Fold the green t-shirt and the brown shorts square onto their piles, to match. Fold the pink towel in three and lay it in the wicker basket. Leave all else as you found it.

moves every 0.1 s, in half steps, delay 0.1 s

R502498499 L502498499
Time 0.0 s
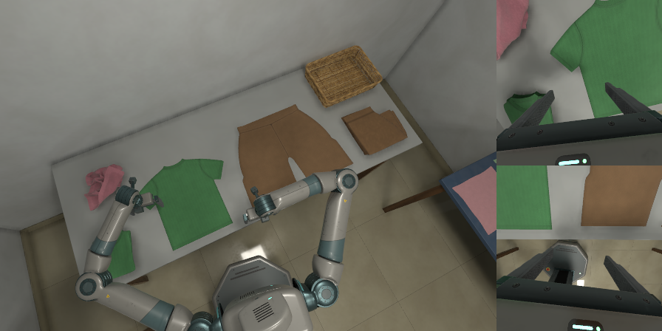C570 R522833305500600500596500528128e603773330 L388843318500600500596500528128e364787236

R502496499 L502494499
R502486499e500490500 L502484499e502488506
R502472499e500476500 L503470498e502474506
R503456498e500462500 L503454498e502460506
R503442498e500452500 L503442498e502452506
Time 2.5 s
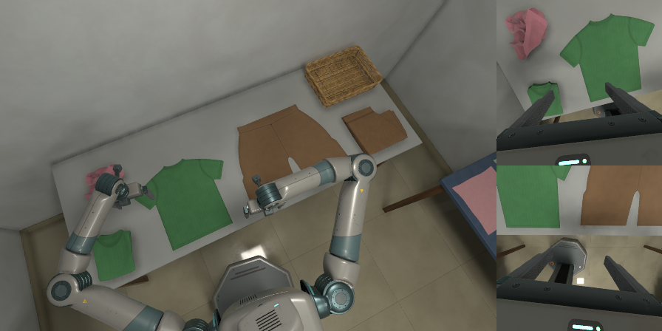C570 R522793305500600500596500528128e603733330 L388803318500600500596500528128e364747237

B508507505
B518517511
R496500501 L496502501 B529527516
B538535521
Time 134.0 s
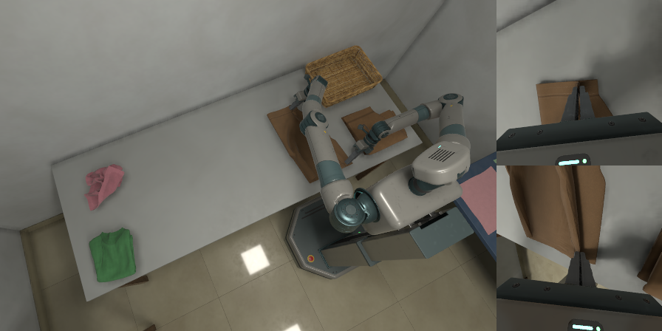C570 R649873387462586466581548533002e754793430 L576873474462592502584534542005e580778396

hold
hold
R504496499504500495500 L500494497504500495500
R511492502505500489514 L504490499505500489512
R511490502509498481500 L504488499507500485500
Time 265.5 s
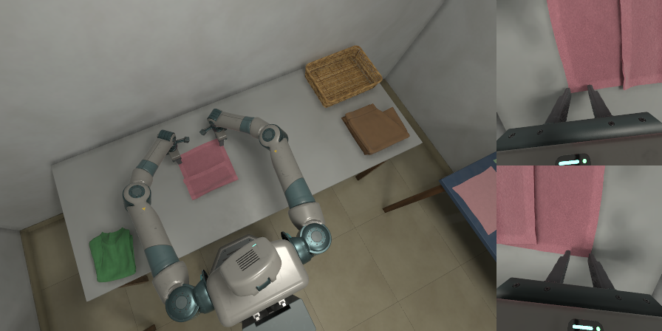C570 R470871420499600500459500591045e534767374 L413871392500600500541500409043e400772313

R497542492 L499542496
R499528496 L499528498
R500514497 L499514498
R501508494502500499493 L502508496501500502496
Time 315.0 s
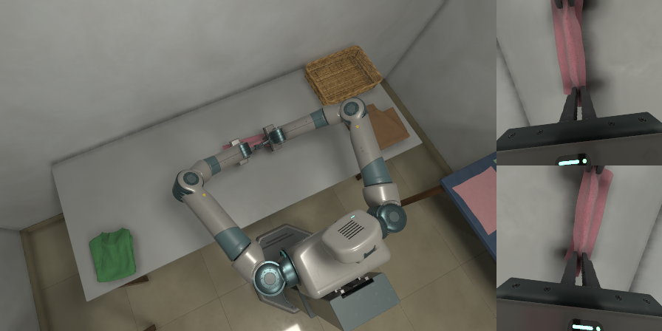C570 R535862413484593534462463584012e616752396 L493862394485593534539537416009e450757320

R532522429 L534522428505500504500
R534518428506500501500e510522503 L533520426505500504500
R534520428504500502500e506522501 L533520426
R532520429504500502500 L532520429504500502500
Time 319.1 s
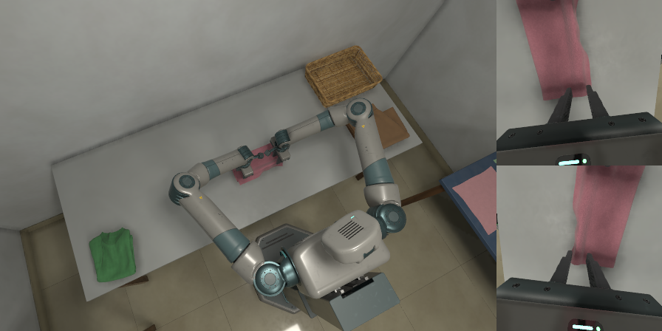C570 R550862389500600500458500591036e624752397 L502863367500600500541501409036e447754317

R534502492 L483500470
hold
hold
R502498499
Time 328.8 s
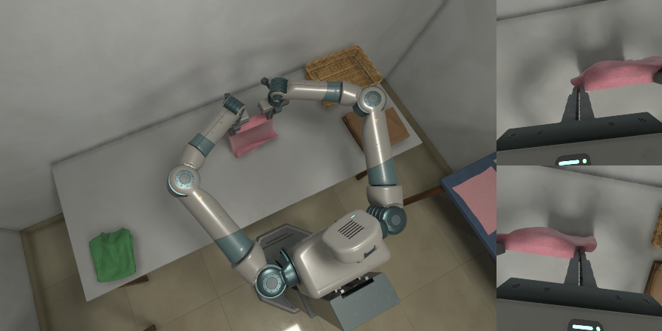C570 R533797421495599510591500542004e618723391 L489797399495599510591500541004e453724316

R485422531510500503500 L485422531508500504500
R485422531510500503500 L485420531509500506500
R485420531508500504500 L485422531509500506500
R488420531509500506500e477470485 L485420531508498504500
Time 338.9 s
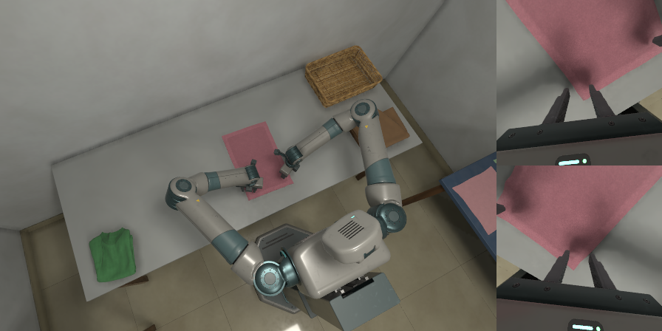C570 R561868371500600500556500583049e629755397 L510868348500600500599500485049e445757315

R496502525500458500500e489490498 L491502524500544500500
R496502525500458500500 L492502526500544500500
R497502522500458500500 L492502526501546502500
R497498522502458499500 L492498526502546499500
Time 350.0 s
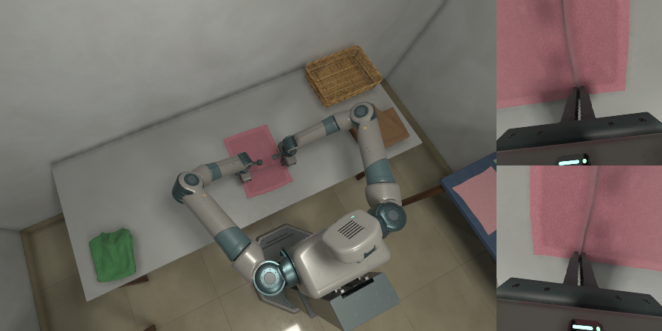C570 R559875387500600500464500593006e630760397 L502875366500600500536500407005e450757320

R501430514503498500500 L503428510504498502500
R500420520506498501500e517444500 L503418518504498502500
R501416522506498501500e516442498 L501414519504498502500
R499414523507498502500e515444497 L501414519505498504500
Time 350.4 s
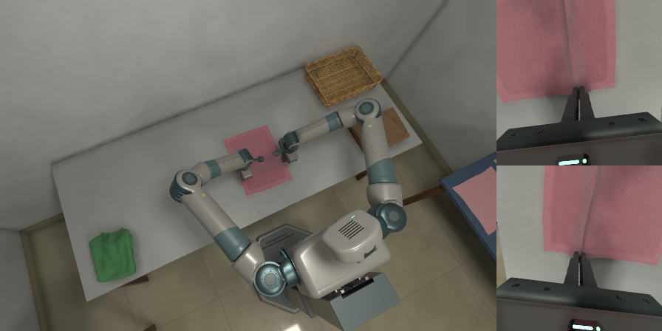C570 R559863390499600502463498593005e633751397 L503863368499600502536502407005e449748319

R499414523e519446496 L501414519507498502500
R501414524506498501500e521448495 L503416518507498502500
R501414524506498501500e520448493 L503414520507496502500
R505412531507496502500e526450491 L506412525507496502500
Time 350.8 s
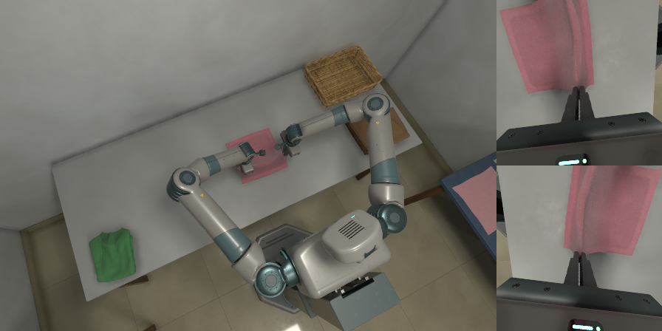C570 R559850394498600505463495593005e636743396 L503850371498600505537505407005e449741318

R507408540507496502500e530450490 L510408535507496502500
R510406547508494504500e536450488 L516406538507496502500
R512404551508496504500 L518404541508496504500
R512406551508496504500 L516404543508494504500
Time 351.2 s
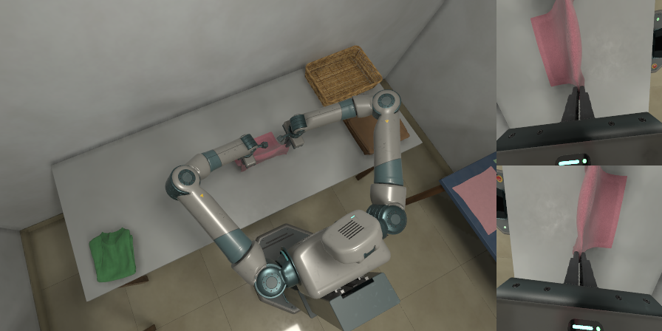C570 R560835400496600508461491592004e641734395 L504835377497600509539509408005e451732317

R512404551508496504500 L517406540508494504500e530450507
R512404551510494503500 L515406541508494504500e530452507
R512404551510494503500 L515406541508496504500e532452506
R512404551510494503500 L515404541508496504500e532456506
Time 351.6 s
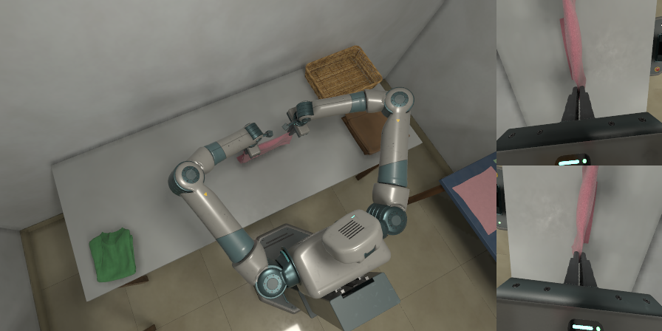C570 R563817410494599513458485590004e649725391 L508817385494599513542515410005e457721318

R511406549508496504500 L515406541508496504500e534456505
R513414548507496502500 L517412537508494504500
R515422544507496502500 L520422535508494504500
R516428543507494502500 L521428532508494504500
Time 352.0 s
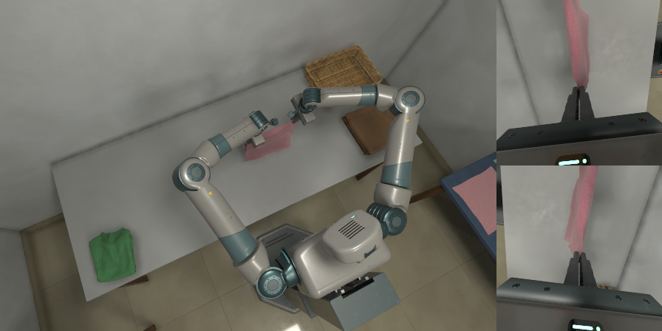C570 R565802419491598517456481588004e653720389 L510802392491598517544519412005e462713319

R517430540507494502500e515478489 L523430531507496502500
R517430540507494502500 L523430531507496502500
R516430538507496502500 L521432529507496502500
R514442529507496502500 L518444524507496502500
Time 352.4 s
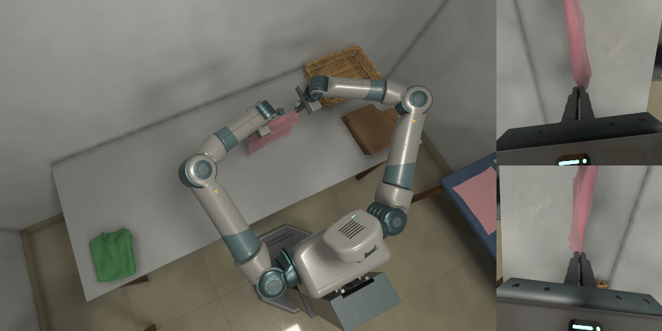C570 R567792426489598519454478586004e655717387 L514792397489597520546522414005e467709320

R511454522 L513454518
R509466516504498502500 L511464512504498502500e525486507
R507470512504498502500 L509470508e522486506
R505478506 L505480504
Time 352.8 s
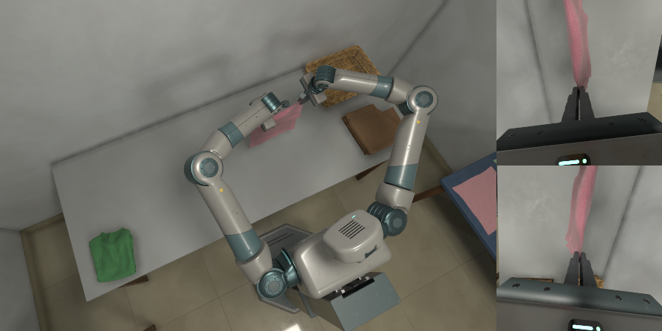C570 R570783431488597522453475585004e658715386 L517783401488597522547525415005e471706321

R501486502 L503488500
hold
hold
hold
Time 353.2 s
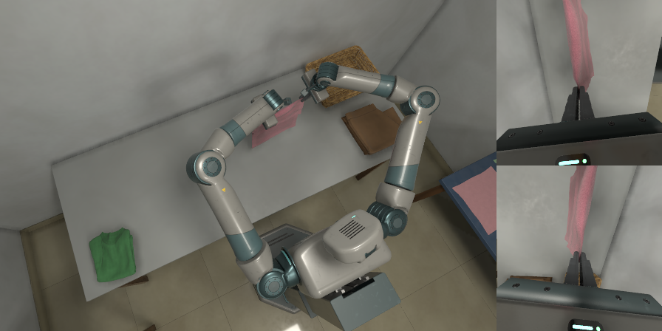C570 R570781432487597523452474584004e658714385 L518781402487597522547526416005e473704321

hold
hold
hold
hold
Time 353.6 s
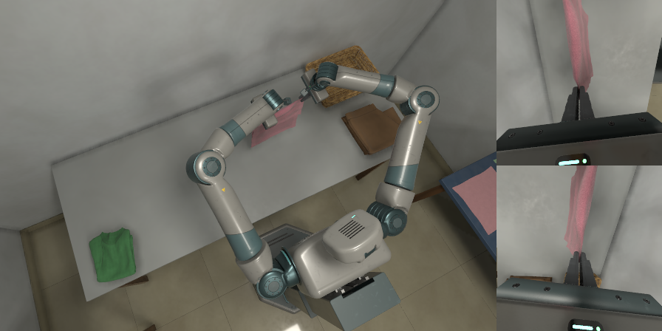C570 R570781432487597523452474584004e658714385 L518781402487597523547526416005e473704321

R496498495 L496496495
hold
hold
R499496496
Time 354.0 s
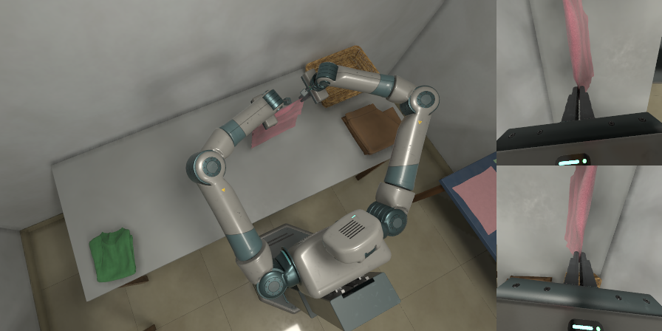C570 R570781432487597523453474584004e658714385 L517781402487597523547526416005e473704321

L500498497
hold
hold
hold
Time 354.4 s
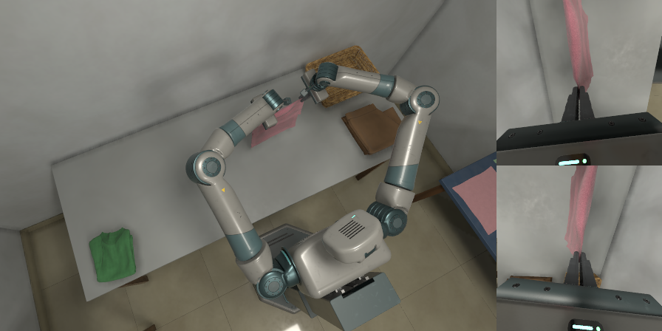C570 R570781432487597523452474584004e658714385 L518781402487597523547526416005e473704321

hold
hold
hold
hold
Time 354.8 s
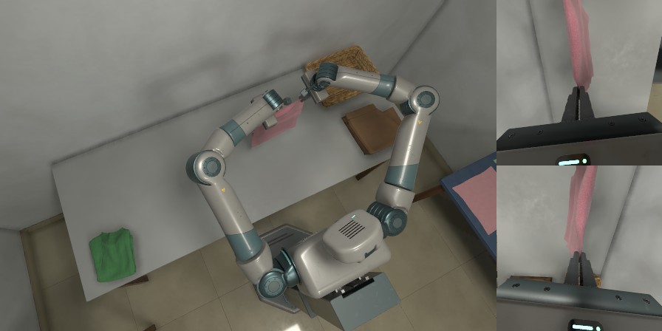C570 R570781432487597523452474584004e658714385 L518781402487597523547526416005e473704321

hold
hold
hold
hold
B500498500
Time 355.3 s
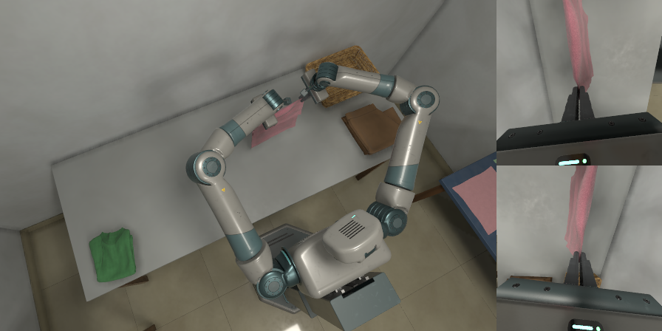C570 R570781432487597523452474584004e658714385 L518781402487597523547526416005e473704321

B502493500
B504486499
B507478498
B509471497
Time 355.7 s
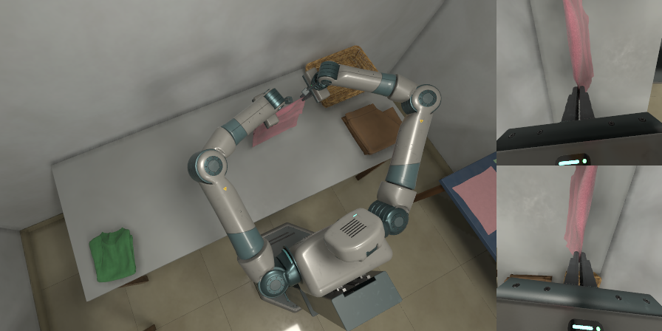C570 R574780435488597523453474584004e663714389 L521781405488597523547526416005e477704324

B511463496
B512457495
L503498498501498502500 B514451495
B516446495
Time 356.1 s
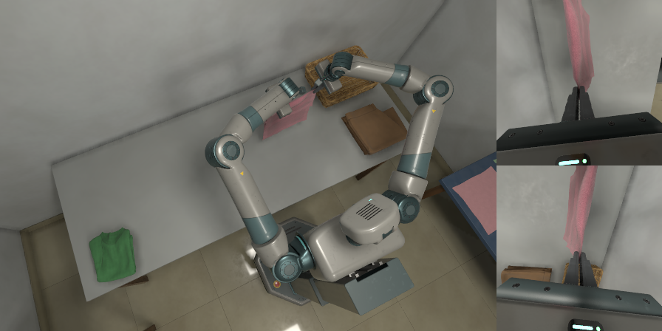C570 R591781447488597523454474585004e678714399 L538781418488597523546526415005e492704338

B517442495
B518438494
B519434493
B520431493
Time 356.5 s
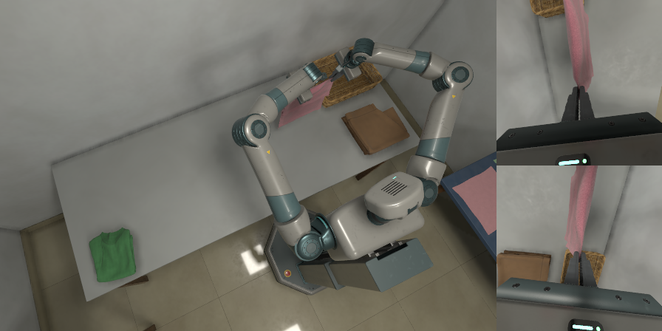C570 R611781462488597523455474585004e695714411 L558781434488597523545526415005e508704351

B520430493
B521430493
B521430493
B520430494
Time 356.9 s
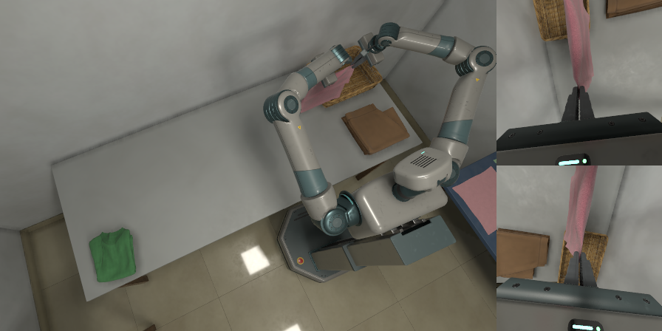C570 R643781484488597523457474586004e729714433 L589781457488597523543526414005e540704378

B519432494
B519435494
B518439493
B517442494
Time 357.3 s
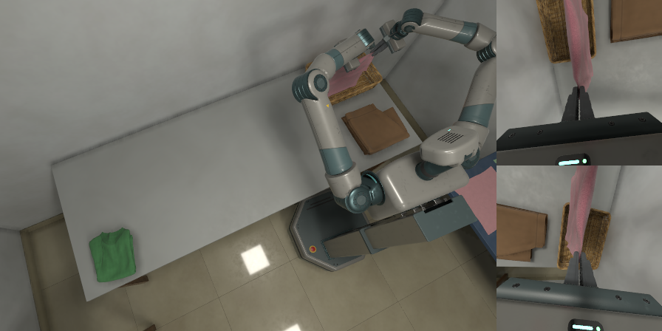C570 R670781501489597523458474587004e754714449 L615781476488597523542526413005e564704397

B515447495
B514453496
B512459496
B510465496
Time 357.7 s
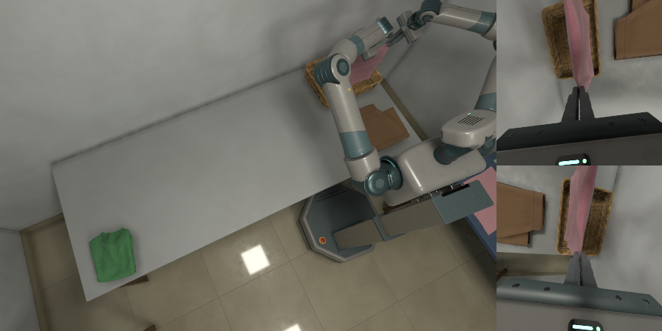C570 R690781514489597523460474588004e773714460 L635781489489597524540526412005e583704411

B508472497
B506480498
B504488499
hold
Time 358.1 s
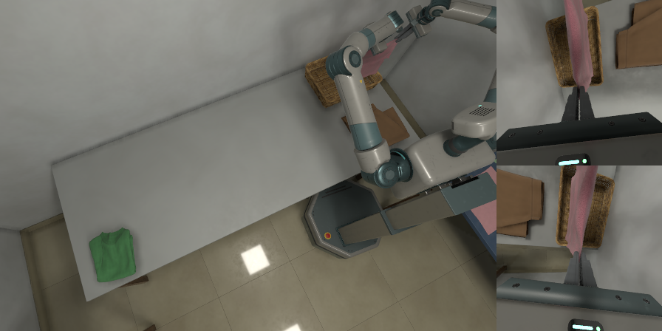C570 R699781520489597524460474588004e782714465 L644781495489597524540526412005e591704417

hold
hold
hold
L504498499500502500500
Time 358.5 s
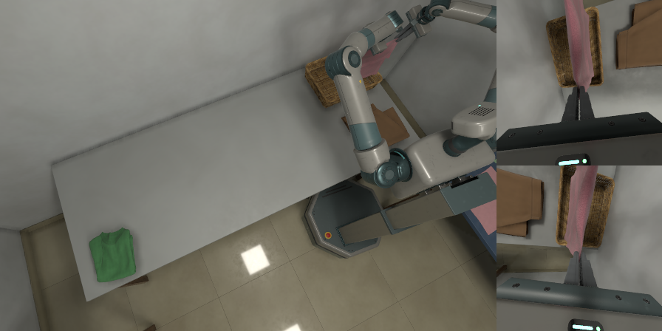C570 R698781519490597524460474588004e782714465 L642781494489597524540526412005e591704418

hold
hold
hold
hold
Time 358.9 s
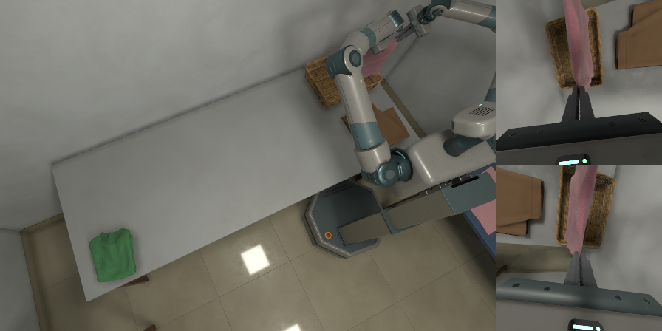C570 R699781520489597524460474588004e782715465 L644781495489597524539526412005e591704418

hold
hold
hold
hold
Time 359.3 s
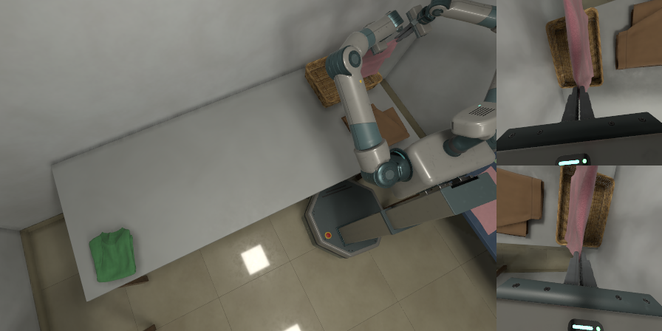C570 R698781520489597524460474588004e782714465 L643781495489597524539526412005e591704418

hold
hold
R490516500 L489518498
R481536501 L481536501
R475552503 L475554503
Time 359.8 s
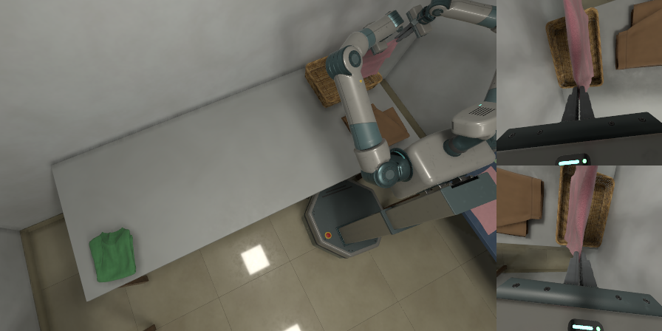C570 R698782520489597524460474588004e781716466 L643782495489597524539526412005e590706418

R472554506 L474556505500498500500
R476552505 L477552502
R484546502 L483546500e492526509
R488542501e482518513 L488542501e494524509
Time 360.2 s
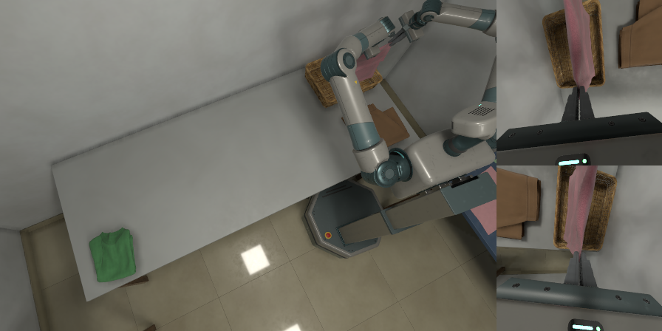C570 R694791521490597523460474588004e778719468 L639791496489597523540526412005e588710419

R491540502 L491540502e498524511
R490540503 L490540503e495528511
R490542503 L490542503e495528511
R489538505 L489540505e495528511
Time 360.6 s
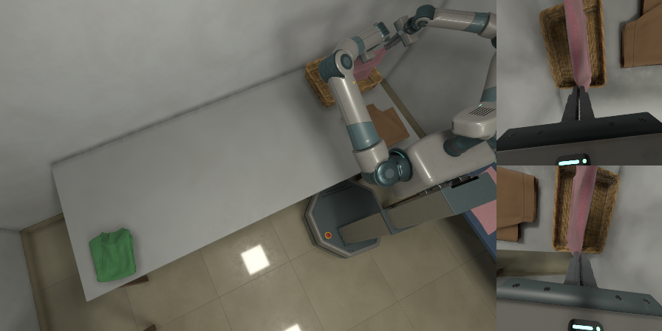C570 R692798522489597524460474588004e776722470 L637798497489597523540526412005e587713421

R492534506 L492534506e498526511
R495530506 L495530506e501526512
R494528509 L493530508e501528512
R492530516503500500500 L491530514503500500500e504526512
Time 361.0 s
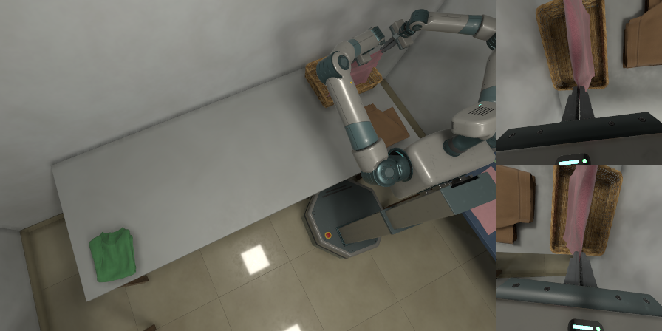C570 R691805523489597524460474588004e775725471 L636805498489597523540525412005e586717422

R487530522 L487530522
R486530528504500502500 L486532528504500502500
R483530530504500502500 L484532532504500502500
R482534533504500502500 L482534533506502501500
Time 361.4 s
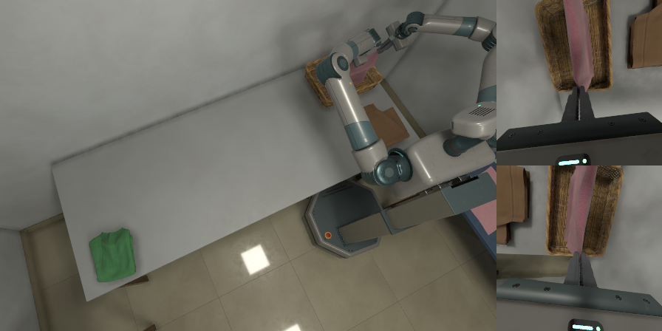C570 R689810527489596524460473588004e772728473 L634810502489596524540526412005e587721424

R482534536507500502500 L482536536507500502500
R482538536507500502500 L482538536507500502500
R480538537507500502500 L480538537507500502500
R482538536507500502500 L482538536507500502500
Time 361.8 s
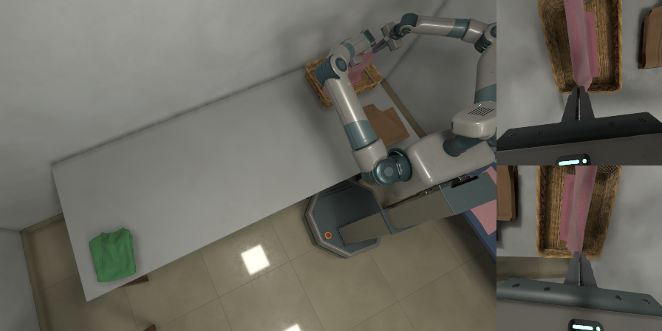C570 R686818534488596527460471587004e767734476 L631818509488596527540529413005e588728427

R480538537507500502500e465530510 L480538537507500502500e515534517
R480538534508500504500e464526512 L482538536507500502500
R483536535e465530510 L482538533508500504500
R485536533508500504500 L484538532
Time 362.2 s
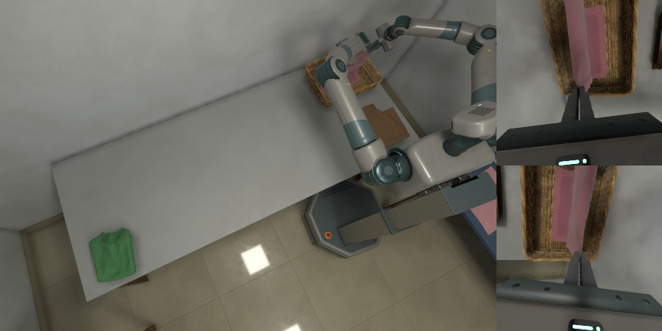C570 R683825541487595530461467586004e762739477 L628825516487595529540532414005e590733430

R484538532507500502500 L482538533508500504500
R482538533508500504500 L482538533507500502500
R482538533507500502500 L484538532507500502500
R484534529507500502500 L484534529507500502500
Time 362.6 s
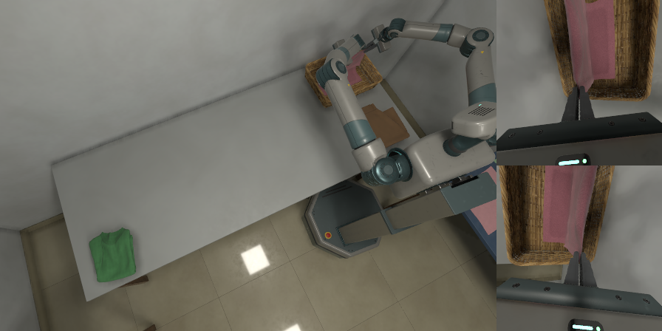C570 R681831546485593532461464585004e759743478 L626831521485594532539535415005e592738431

R485530523507500502500 L488530524507500502500
R490526520507500502500 L488526521508500504500
R490524517507500502500 L490524517507500502500
R494514512 L494516512
